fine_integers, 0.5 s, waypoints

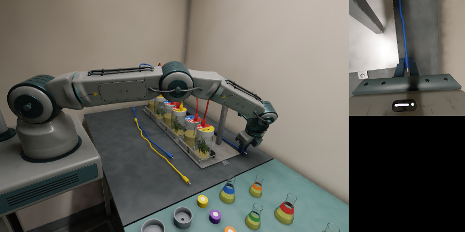R 730 -253 19, 16 30 -94, 98 -11 14, 12. Base. Camera 58 -620 495, 55 71 -43, 81 -59 6
73040,-25346,1881,-22039,-20197,-4987,1199,0,0,0

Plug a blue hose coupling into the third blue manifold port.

58935,-26220,7366,-26567,-15406,-5154,0,11,0,6
